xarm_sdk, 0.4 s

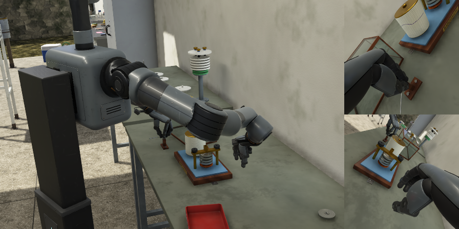R 481 -316 132, 6 14 -99, 51 85 15, 34, tips 17 21 123, 26 72 124, 6 72 124, -13 40 67. L 549 223 67, 4 -2 -100, -61 79 -4, 2, tips 17 -33 124, 24 -48 124, 6 -57 125, -13 -48 121. Base. Camera -629 -1216 837, 61 71 -34, 74 -67 -6
right.set_servo_cartesian([481.4, -315.8, 132.0, 171.4, -0.8, 149.3])
right.set_gripper_position(304)
right.move_thumb(17.0, 21.2, 123.2)
right.move_index(25.8, 71.9, 124.4)
right.move_middle(5.6, 72.1, 124.2)
right.move_ring(-13.1, 40.4, 67.2)
left.set_servo_cartesian([548.8, 222.8, 67.0, -178.0, 1.0, -142.0])
left.set_gripper_position(21)
left.move_thumb(16.6, -33.5, 123.6)
left.move_index(23.5, -47.7, 123.9)
left.move_middle(5.6, -56.9, 125.1)
left.move_ring(-12.6, -47.5, 120.6)
base.move(0.0, 0.0, 0.0)

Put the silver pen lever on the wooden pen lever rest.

right.set_servo_cartesian([481.7, -315.9, 132.2, 171.4, -0.8, 149.3])
right.move_thumb(17.1, 21.1, 123.2)
right.move_index(25.6, 72.2, 124.5)
right.move_middle(5.6, 72.2, 124.2)
right.move_ring(-13.1, 40.4, 67.3)
left.set_servo_cartesian([548.7, 223.6, 61.4, -178.0, 1.0, -142.0])
left.set_gripper_position(0)
left.move_thumb(16.8, -41.8, 121.1)
left.move_index(23.6, -49.5, 124.0)
left.move_middle(5.6, -51.4, 122.9)
left.move_ring(-12.7, -48.2, 120.9)
